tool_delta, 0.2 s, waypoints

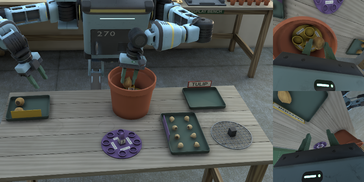R -379 838 1230, 39 92 5, 40 -22 89, 53. L 6 828 1253, -16 98 -11, -97 -18 -15, 39. Base. Camera 1780, 3 58 82, 100 -5 0

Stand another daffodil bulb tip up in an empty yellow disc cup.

R560453532516519526500 L504470540517500501497 B500500500
